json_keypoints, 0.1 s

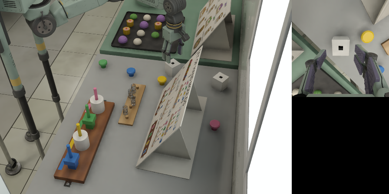R 812 25 104, 0 0 -100, -64 -77 0, 67. Base. Camera 992 -1255 1081, -17 70 -69, 98 21 -2
{"arm": {"points": [811.3, 25.1, 224.1, 839.7, 58.4, 104.1, 783.8, -8.7, 104.0]}, "base": [0.0, 0.0, 0.000]}

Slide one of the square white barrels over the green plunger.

{"arm": {"points": [811.0, 24.4, 198.8, 838.4, 56.6, 78.8, 784.5, -8.3, 78.8]}}
